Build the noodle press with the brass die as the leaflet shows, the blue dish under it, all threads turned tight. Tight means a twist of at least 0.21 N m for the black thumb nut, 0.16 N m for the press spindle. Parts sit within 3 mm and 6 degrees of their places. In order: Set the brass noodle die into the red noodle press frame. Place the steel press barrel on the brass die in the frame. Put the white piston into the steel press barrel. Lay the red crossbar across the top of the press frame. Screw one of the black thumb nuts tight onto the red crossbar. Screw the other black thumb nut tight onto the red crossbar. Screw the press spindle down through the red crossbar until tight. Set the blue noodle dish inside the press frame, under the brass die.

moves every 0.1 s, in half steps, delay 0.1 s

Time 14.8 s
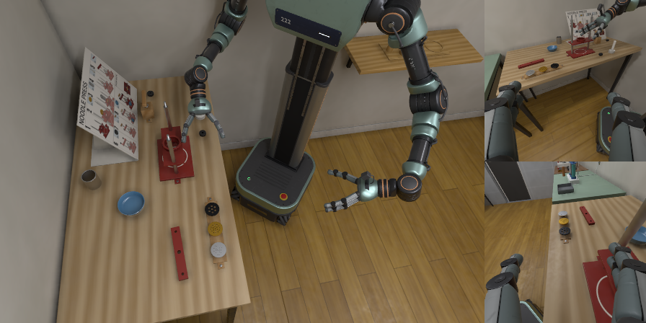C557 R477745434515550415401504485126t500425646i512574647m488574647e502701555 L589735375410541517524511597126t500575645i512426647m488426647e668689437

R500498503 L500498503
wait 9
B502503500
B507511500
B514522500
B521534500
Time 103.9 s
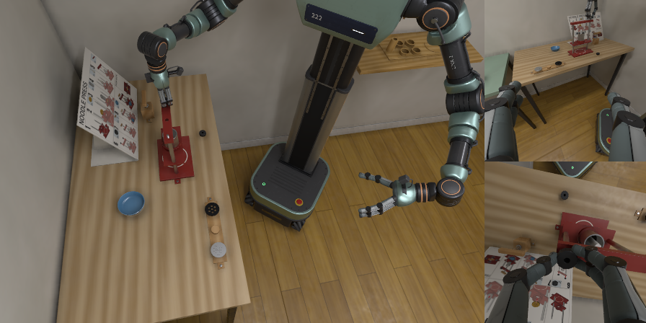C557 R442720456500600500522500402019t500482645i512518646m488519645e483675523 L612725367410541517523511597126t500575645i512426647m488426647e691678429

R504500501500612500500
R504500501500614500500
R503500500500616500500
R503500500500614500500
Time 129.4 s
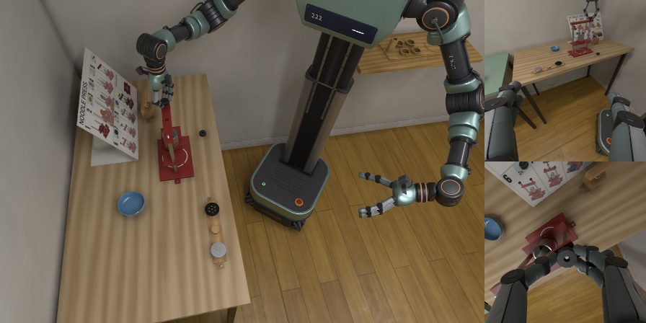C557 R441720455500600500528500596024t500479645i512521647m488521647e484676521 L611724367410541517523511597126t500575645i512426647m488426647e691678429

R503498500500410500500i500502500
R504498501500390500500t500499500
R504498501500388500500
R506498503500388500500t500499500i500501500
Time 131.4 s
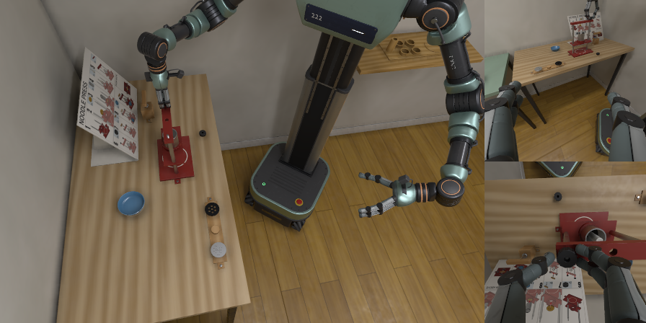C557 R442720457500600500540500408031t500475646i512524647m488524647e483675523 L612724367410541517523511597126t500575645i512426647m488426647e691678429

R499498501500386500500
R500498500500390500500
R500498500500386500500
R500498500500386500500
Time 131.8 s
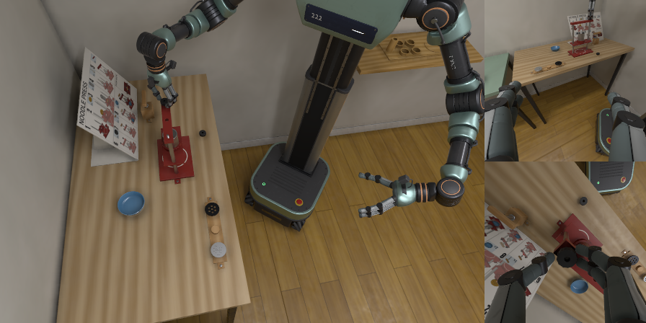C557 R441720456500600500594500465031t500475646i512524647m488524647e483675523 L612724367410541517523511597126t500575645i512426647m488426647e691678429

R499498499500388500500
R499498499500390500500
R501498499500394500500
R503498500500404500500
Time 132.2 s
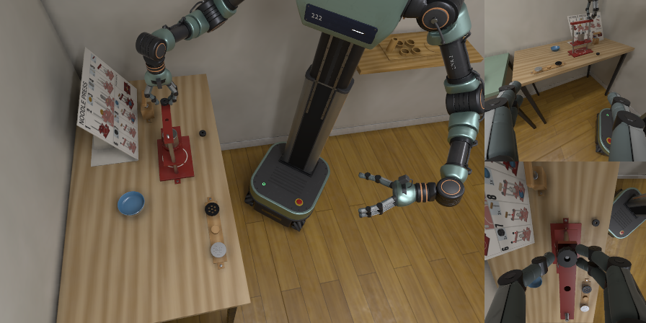C557 R441720456500600500591500542031t500475646i512524647m488524647e483675522 L612724367410541517523511597126t500575645i512426647m488426647e691678429

R503498500500424500500
R503498500500458500500
hold
R501498501500498500500
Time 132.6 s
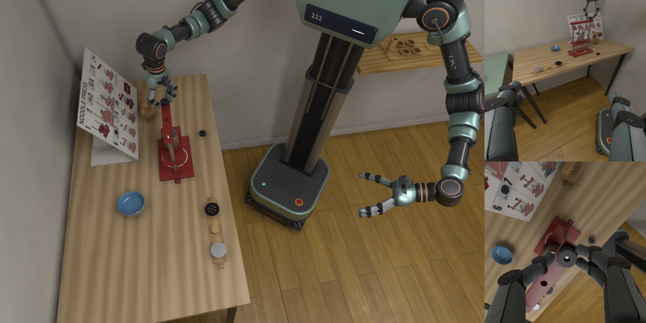C557 R441720455500600501564500577031t500475646i512524647m488524647e483676521 L612724367410541517523511597126t500575645i512426647m488426647e691678429

hold
Rt500505500i500495500m500495500
Rt500506500m500494500
Rt500506500i500494500m500494500
R500498503500506500500t500506500i500499500m500499500
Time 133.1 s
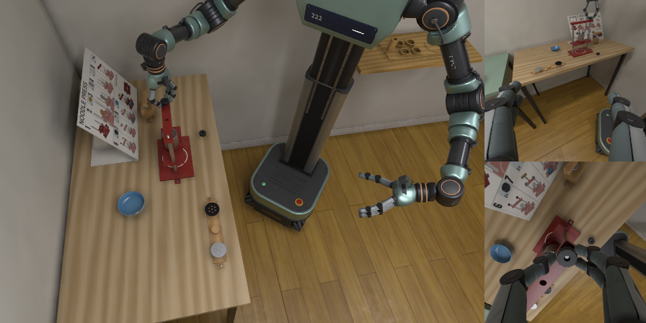C557 R441720455500600501563500577025t500479646i512521647m488521647e483676521 L612724367410541517523511597126t500575645i512426647m488426647e691678429

R500498503500518500500t500506498i500495498m500495498
R500498503499552501500t500516493i500488495m500487495
R500500506499586501500t500524487i500480492m500479491
R500498506500604500500t500525487i500479492m500478491
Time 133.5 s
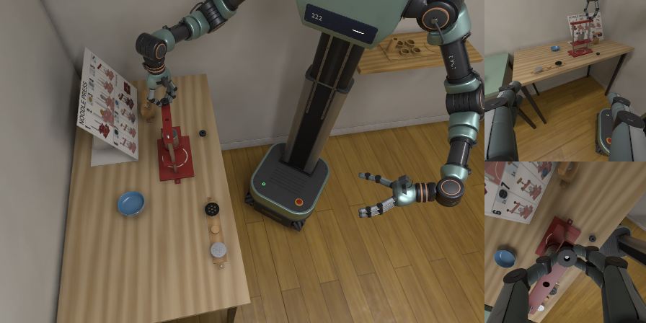C557 R441720455500600501575500566021t500482646i512519647m488520647e483676521 L612725367410541517523511597126t500575645i512426647m488426647e691678429

R503496506500608500500t500525487i500479492m500478491
R503496506500608500500
R503496506499608501500
R503496506500608500500
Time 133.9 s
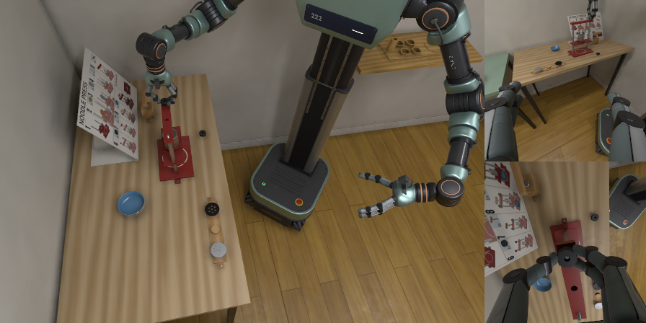C557 R441720456500600500599500488019t500483645i512518646m488519646e483675523 L611725367410541517523511597126t500575645i512426647m488426647e691678429

R504496504500610500500
R504498504500608500500
R504498504500608500500
R506496503500608500500
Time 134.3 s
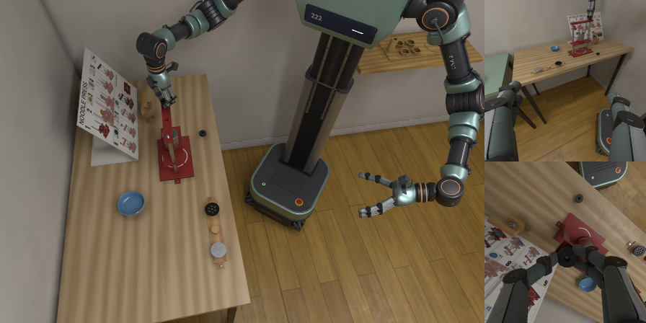C557 R441720456500600500569500428019t500483645i512518646m488519646e483675523 L611724367410541517523511597126t500575645i512426647m488426647e691678429

R506496503500608500500
R506498503500606500500
R507498502500606500500
R506496500501608501500
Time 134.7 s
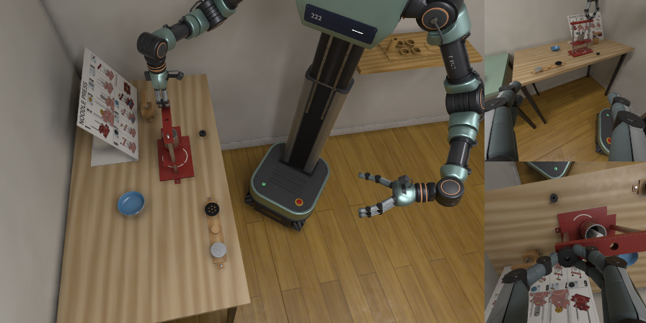C557 R442720456500600500491500400019t500483645i512519646m488519646e483675524 L611725367411541517523511597126t500575645i512426647m488426647e691678429

R506496500500610500500
R504498499500608500500
R504498499500610500500
R504496499500608500500
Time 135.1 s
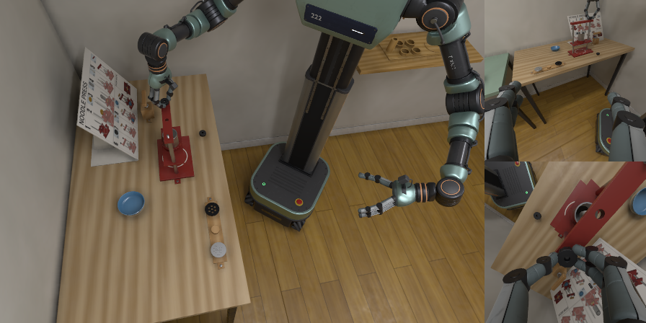C557 R442720456500600500424500435019t500483645i512519646m488519646e484676523 L611724367410541517523511597126t500575645i512426647m488426647e691678429

R503498497500610500500
R501498499500608500500
R501496499500606500500
R501498499500590500500
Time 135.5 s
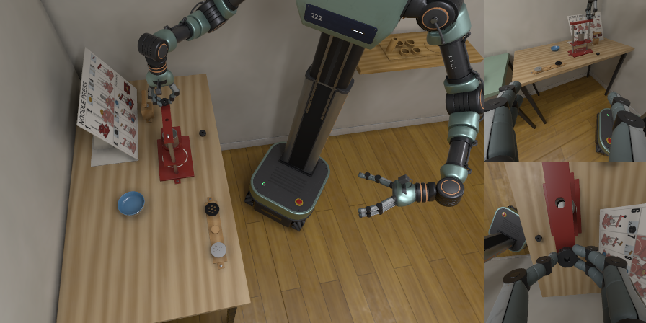C557 R442720456500600500400500506019t500483645i512519646m488519646e484676522 L611724367410541517523511597126t500575645i512426647m488426647e691678429

R501498499500566500500
R501496501500538500500
hold
hold
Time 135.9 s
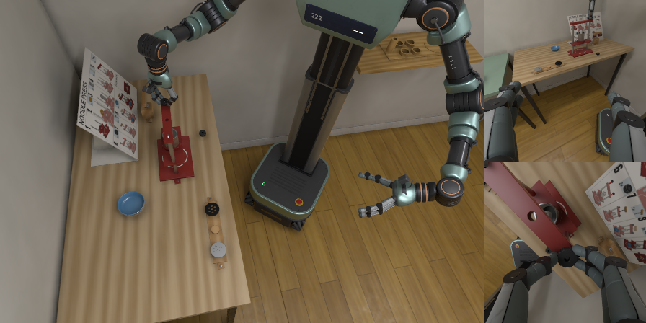C557 R442721455500600500410500544019t500483645i512519646m488519646e484676522 L611724367410541517523511597126t500575645i512426647m488426647e691678429

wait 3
R503496500
hold
hold
R503496500500532500500
R501496499500558500500
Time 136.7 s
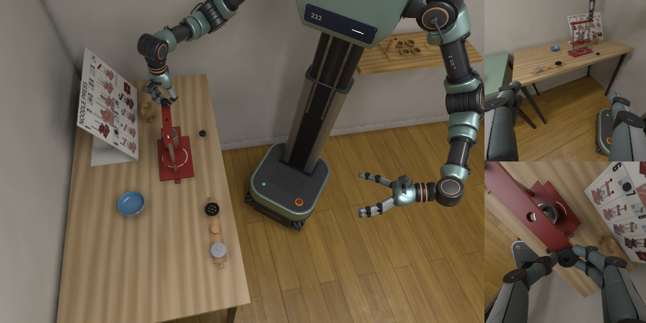C557 R442720455500600501411500546019t500483645i512519646m488519646e484676521 L611724367411541517523511597126t500575645i512426647m488426647e691678429

R501496499499546501500
R503496500499520501500
hold
hold
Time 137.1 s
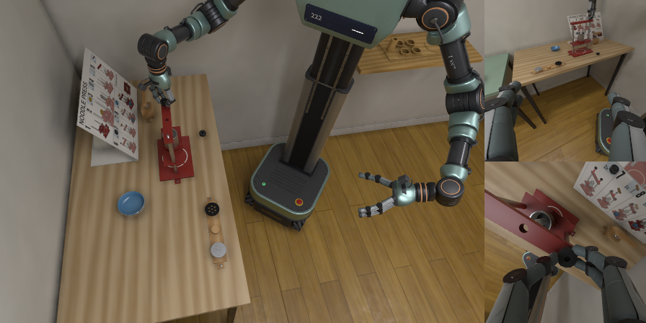C557 R442721455500600500426500567019t500483645i512518646m488519646e484676521 L611724367411541517523511597126t500575645i512426647m488426647e691678429

R501496501500532500500
R500496500500558500500
R500496500500548500500
hold
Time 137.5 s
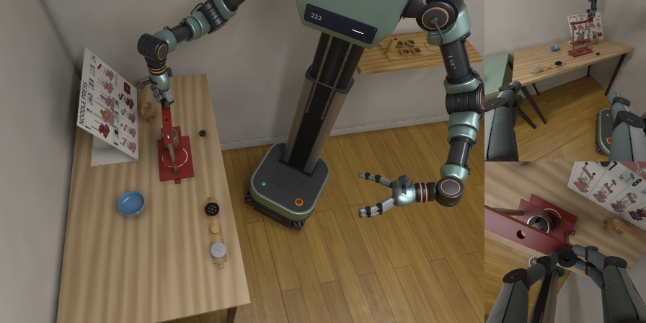C557 R442720455500600501445499583019t500483645i512518646m488520647e484676521 L611724367410541517523511597126t500575645i512426647m488426647e691678429

hold
hold
R501496501500532500500
R501496501500560500500
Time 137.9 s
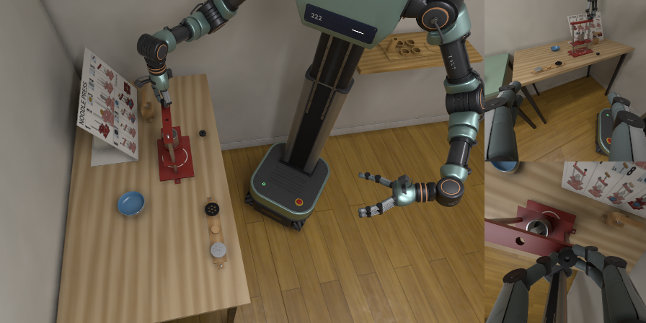C557 R442720455500600501447499585019t500483645i512518646m488520647e484676521 L611724367410541517523511597126t500575645i512426647m488426647e691678429

R501496501500550500500
hold
Rt500524488i500482493m500475490
hold
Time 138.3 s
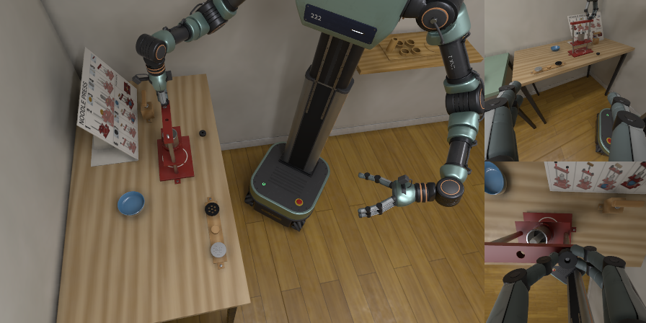C557 R441720455500600501473499596018t500483645i512516646m488521647e484676521 L611724367411541517523511597126t500575645i512426647m488426647e691678429

R507496502500506500500
R506496503500532500500
R506496503499554499500
R507496502499544499500
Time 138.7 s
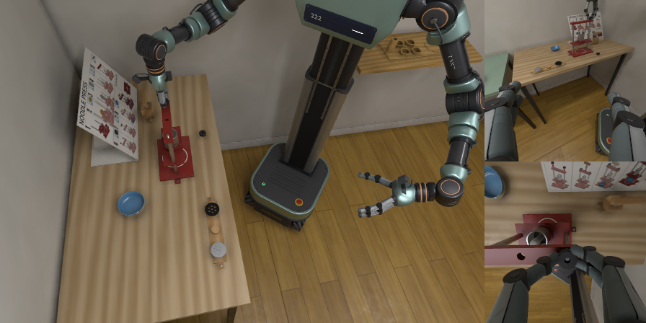C557 R441720455500600501482499598018t500483645i512515646m488521647e484676521 L611724367411541517523511597126t500575645i512426647m488426647e691678429

R510496502i500487494m500473489
hold
hold
Rt500513495i500494498m500486496
Rt500499500i500499500m500499500
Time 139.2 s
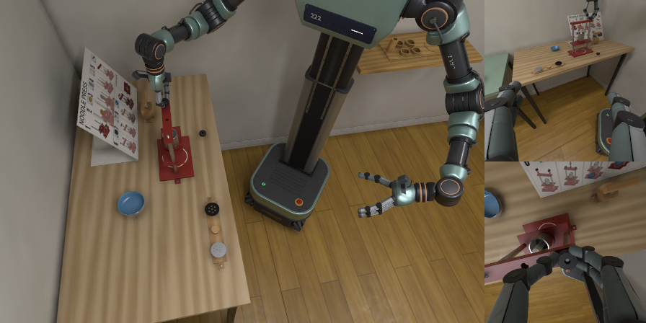C557 R440720455500600500501500600019t500482645i512514646m488523647e483676521 L611724367411541517523511597126t500575645i512426647m488426647e691678429

Rt500498500i500501500m500501500
R510496502t500498500i500502500m500502500
Rt500497500i500504500m500503500
R510496502500500500500t500492500i500511500m500507499
Rt500490500i500516500m500508499
Rt500492500i500515499m500504499
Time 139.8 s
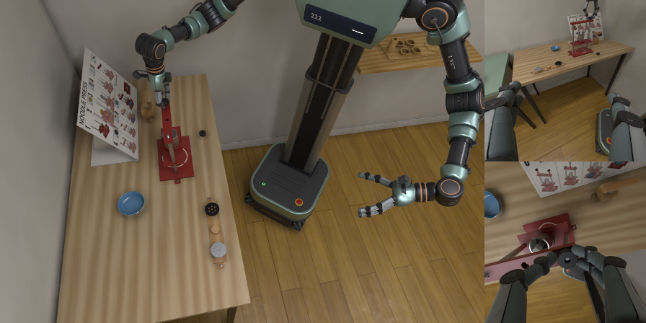C557 R441720455500600500501500600032t500476645i512522646m488528647e483676521 L611724367411541517523511597126t500575645i512426647m488426647e691678429

Ri500507500m500501500
Rt500498500i500501500m500499500
hold
hold
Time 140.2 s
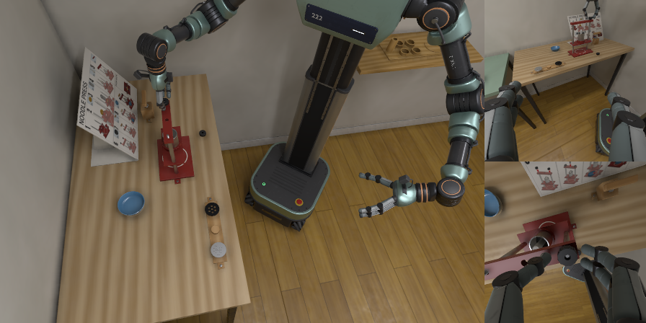C557 R442720455500600500501500600044t500470645i512532646m488531647e484676521 L612725367410541517523511597126t500575645i512426647m488426647e691678429

R503486503
R506466503
R524460510500492503500
R556470521501478504500
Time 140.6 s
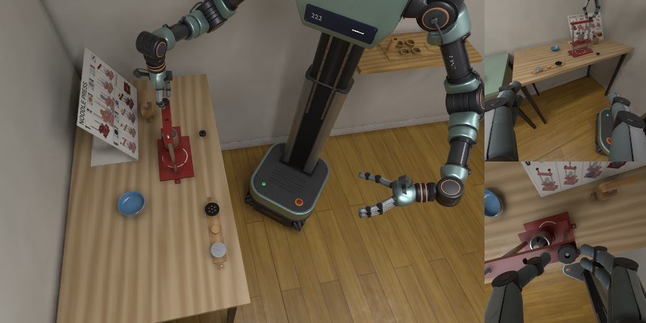C557 R442716455500600500501500600044t500469645i512531646m488530647e482674523 L611724367410541517523511597126t500575645i512426647m488426647e691678429

R582498527501468504500
R590532530501464501500
R586564528501462501500
R573582524501462501500
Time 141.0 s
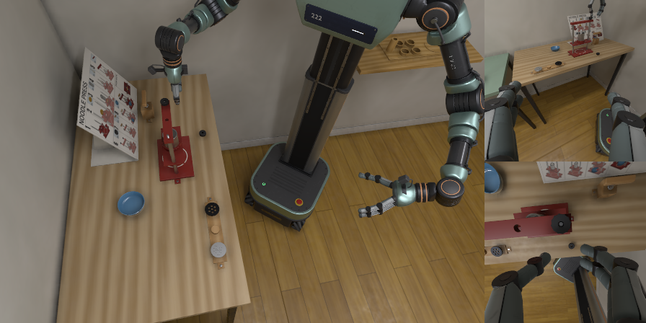C557 R458718460497600501478499598044t500469645i512531646m488530647e488677534 L612724367410541517523511597126t500575645i512426647m488426647e691678429

R560592519503462500500
R551600518501464499500
R539604518501464499500
R531608518500462497500
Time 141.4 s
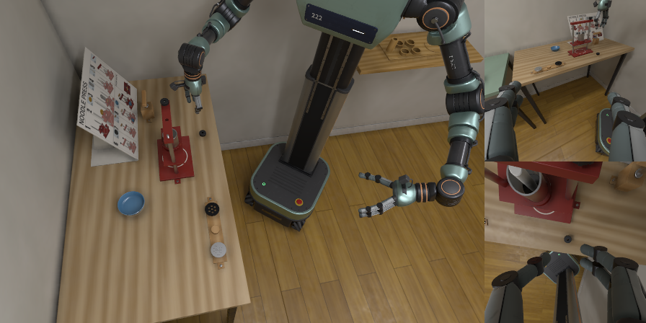C557 R470738464496600501453497588044t500469645i512531646m488530647e503687537 L612725367410541517523511597126t500575645i512426647m488426647e691678429

R520604517500462497500
R511602517500462497500
R505588514499468499500
R500572511499474499500
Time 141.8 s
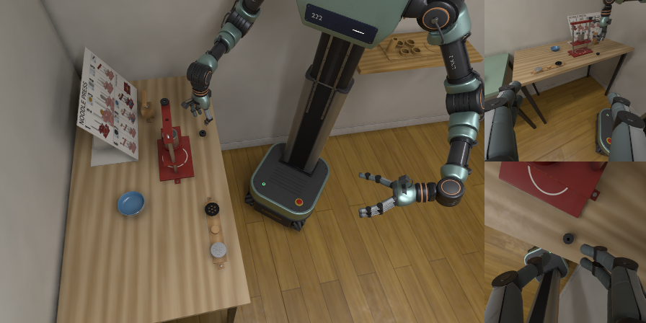C557 R474760467498600501431498573044t500469645i512531646m488530647e512692536 L612724367410541517523511597126t500575645i512426647m488426647e691678429

R497552508499482499500
R497532506499490499500
R499518504500494500500
hold
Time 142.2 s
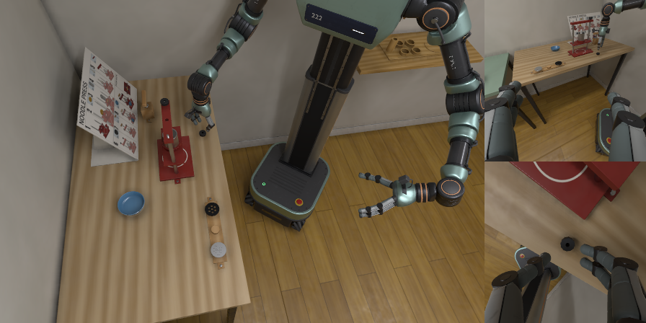C557 R474770468500600500424499565044t500469645i512531646m488530647e514692534 L612725367410541517523511597126t500575645i512426647m488426647e691678429

R501500501
hold
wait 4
R499500501
hold
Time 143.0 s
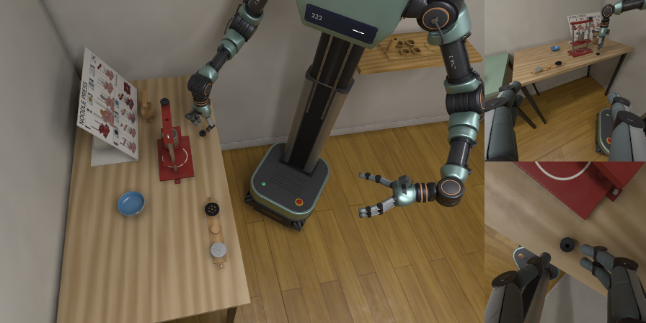C557 R474771468499600501423499564044t500469645i512531646m488530647e514693534 L612725367410541517523511597126t500575645i512426647m488426647e691678429

R499500501
R500500503
hold
R500502503
R500514503499500499500
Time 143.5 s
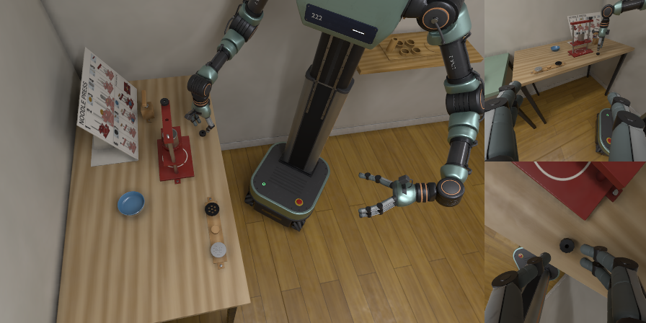C557 R473771468499600501423499564044t500469645i512531646m488530647e514693534 L612725367410541517523511597126t500575645i512426647m488426647e691678429

R500528503
R499536504
R499538504
R499534501
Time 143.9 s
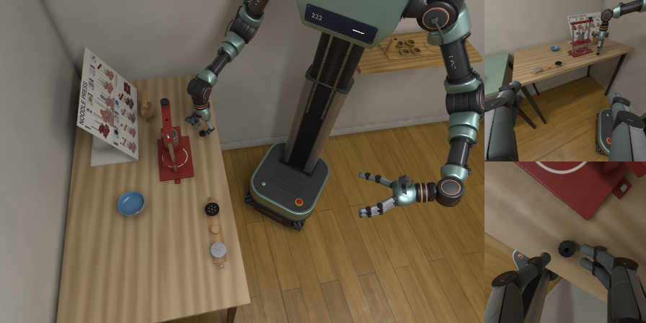C557 R473777469500600500423500564044t500469645i512531646m488530647e515693532 L612725367410541517523511597126t500575645i512426647m488426647e691678429

R501532501
R501522501
R500516503
hold
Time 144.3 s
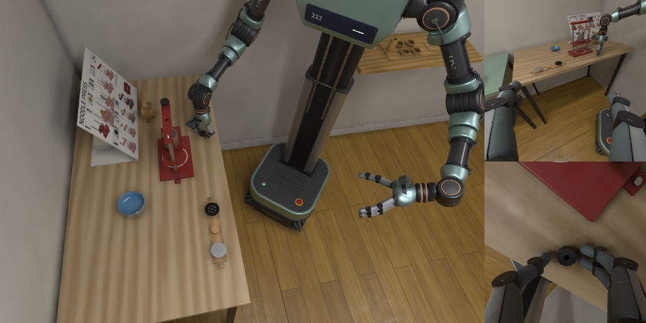C557 R473783469500600500423500564044t500469645i512531646m488530647e516694529 L612725367410541517523511597126t500575645i512426647m488426647e691678429

hold
hold
Rt500505500i500496500m500495500
hold
Ri500496500m500495500
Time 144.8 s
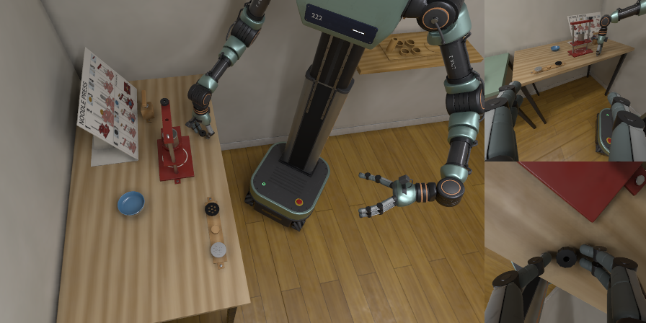C557 R473784469500600500423500564038t500473645i512528646m488527647e516695528 L612725367410541517523511597126t500575645i512426647m488426647e691678429

Rt500504500i500496500m500495500
Rt500504500i500496500m500495500
Rt500504500i500496500m500495500
Rt500504500i500496500m500495500
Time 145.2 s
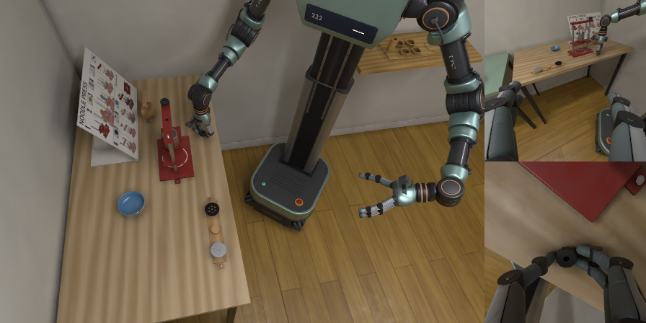C557 R473784469500600500423500564028t500477645i512524646m488522647e516695528 L612725367410541517523511597126t500575645i512426647m488426647e691678429

Rt500504500i500496500m500495500
Rt500504500i500496500m500495500
Rt500499500i500496501m500500499
Ri500496501m500501500
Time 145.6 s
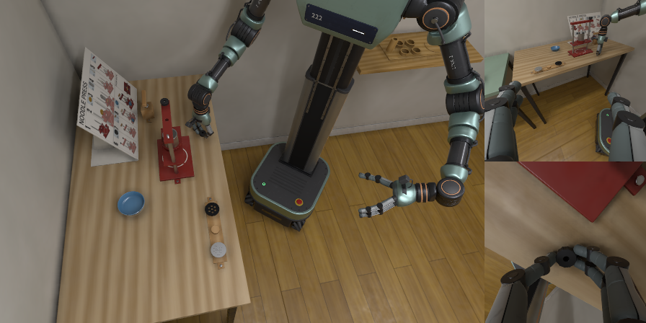C557 R473784469500600500423500564023t500479646i512520647m488519647e516695528 L612725367410541517523511597126t500575645i512426647m488426647e691678429

Rt500508498i500496499m500493498
Rt500517494i500492496m500487496
Rt500515495i500493497m500489497
R501488501499498499500t500514494i500491496m500489496
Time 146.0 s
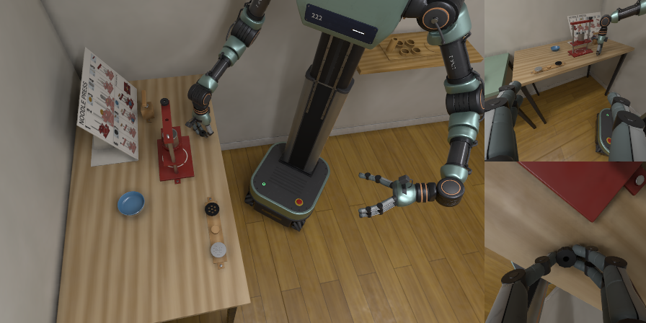C557 R473784469500600500423500564021t500481645i512519646m488518646e516695528 L612725367410541517523511597126t500575645i512426647m488426647e691678429

R500468500497494500500t500514495m500487496
R500454500499486501500
R503452497497476503500i500490497
R503456494497468503500
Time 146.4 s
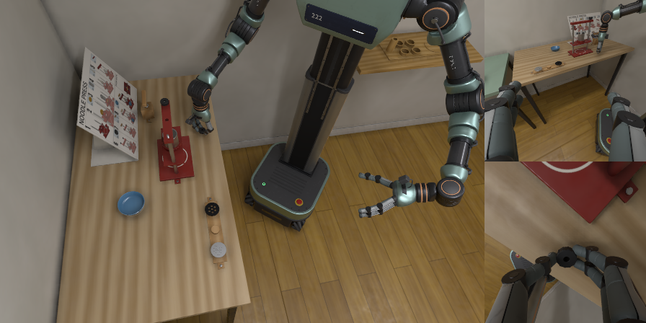C557 R473776468499600498417500556020t500481645i512519646m488518647e515693533 L612724367410541517523511597126t500575645i512426647m488426647e691678429

R503458492496464504500
R502456490497460503500
R502456490497462503500
R502452490497462503500
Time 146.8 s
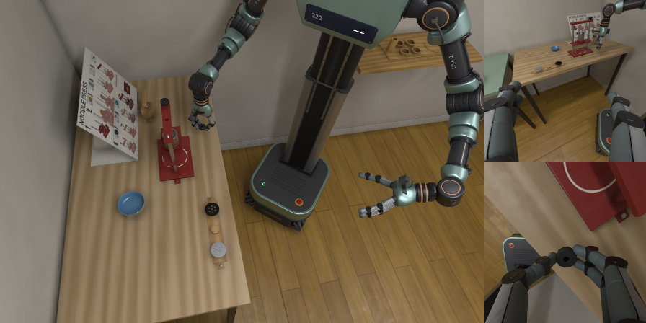C557 R473767466497600496405499532020t500481645i512519646m488518647e514692536 L612725367410541517523511597126t500575645i512426647m488426647e691678429

R502452490496462504500
R502452487496462504500
R500452486499462504500
R499452484499462504500
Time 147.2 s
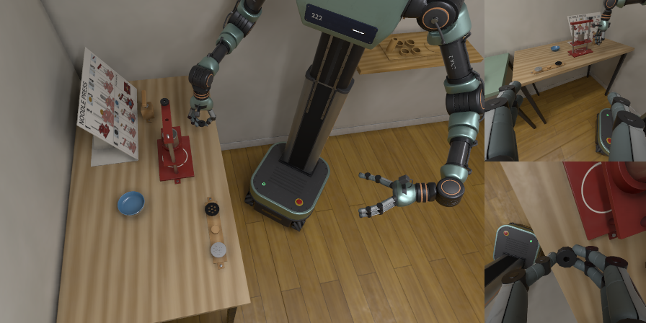C557 R474758463496600493400496505020t500481645i512519646m488518647e512691538 L612724367410541517523511597126t500575645i512426647m488426647e691678429

R499452482499460504500
R497452483499460504500
R497450483499462504500
R496450482499462504500
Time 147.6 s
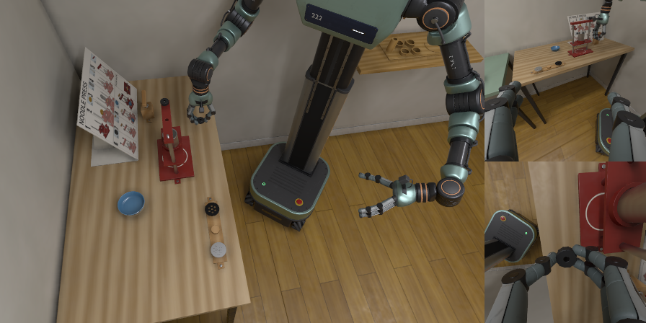C557 R473748459495599490403493477020t500481645i512519646m488518647e508689537 L612725367410541517523511597126t500575645i512426647m488426647e691678429

R495452477500462506500
R492454477500462506500
R493454476501464504500
R491454476501464504500
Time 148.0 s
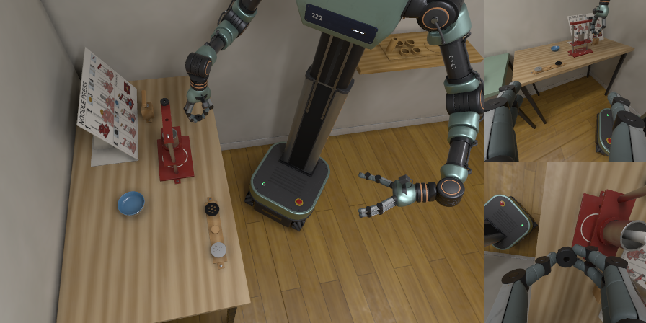C557 R472739454494599489412490454020t500481645i512519646m488518647e506689535 L612725367410541517523511597126t500575645i512426647m488426647e691678429

R488454473501462504500
R486456471500462506500
R486458471501462504500
R489466477501470504500
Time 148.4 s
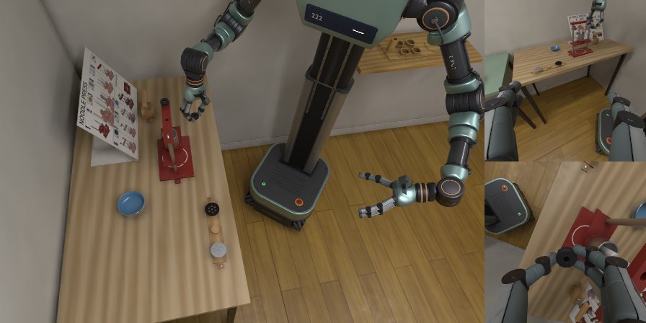C557 R469730448494599488427488432020t500481645i512519646m488518647e503689528 L612725367410541517523511597126t500575645i512426647m488426647e691678429

hold
R500496500500496500500
hold
hold
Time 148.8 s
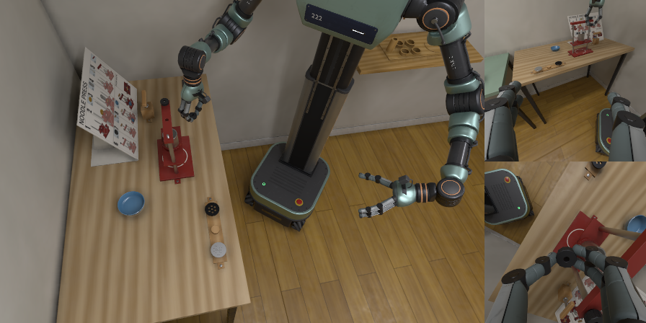C557 R468727446494599488435487425020t500481645i512519646m488518647e501689524 L612725367410541517523511597126t500575645i512426647m488426647e691678429

R495484489500486503500
R486470474501470504500
R481462466501462504500
R479464464503462506500
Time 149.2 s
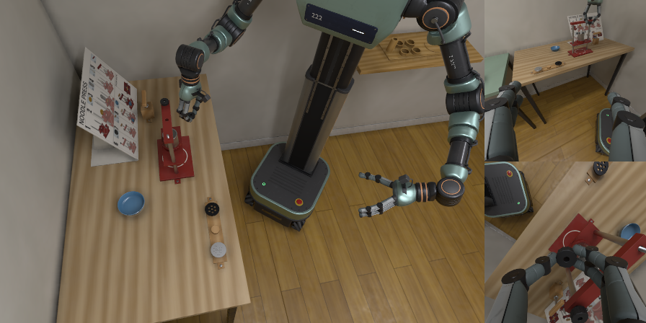C557 R466723442494599488449487415020t500481645i512519646m488518647e500689518 L612725367410541517523511597126t500575645i512426647m488426647e691678429

R479466464503460506500
R479468467503462503500
R478470469503462503500
R478472466504462504500
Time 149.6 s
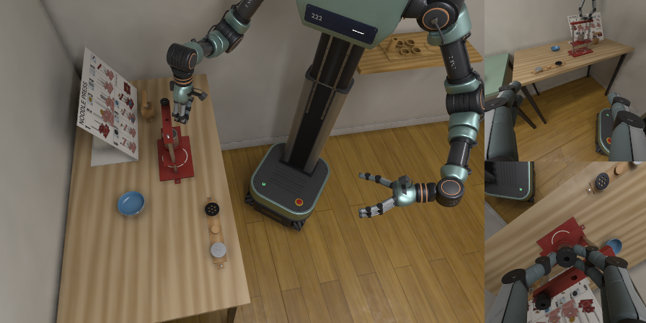C557 R461716434495599489474488404020t500481645i512519646m488518647e498687507 L612725367410541517523511597126t500575645i512426647m488426647e691678429

R477478464504462504500
R475478466504462504500
R477482467503462503500
R477484467503462503500
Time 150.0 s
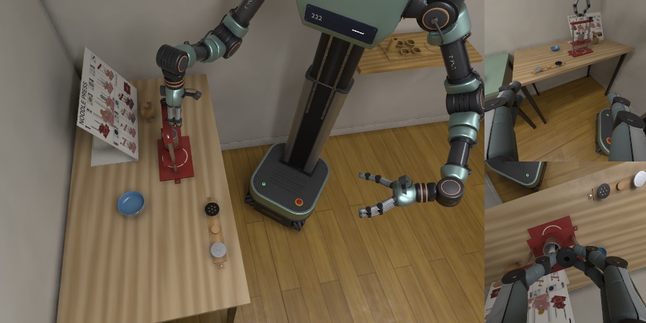C557 R457713427495599490498490401020t500481645i512519646m488518647e497685499 L612725367410541517523511597126t500575645i512426647m488426647e691678429

R476486470504462504500
R476488470506462503500
R476492473504462501500
R478496474504462501500
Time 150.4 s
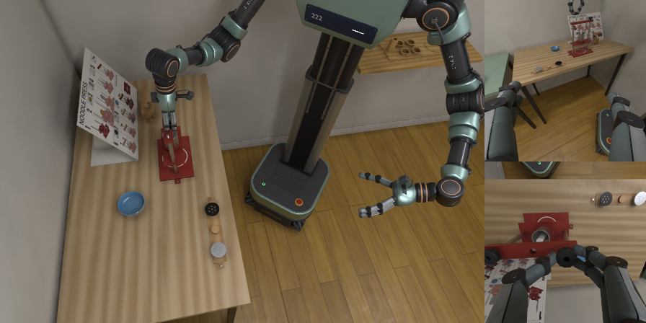C557 R451710420496600492529494404020t500481645i512519646m488518647e495679487 L612725367410541517523511597126t500575645i512426647m488426647e691678429

R481498477504462501500
R483502480504462501500
R483504483506460500500
R485508487506462500500
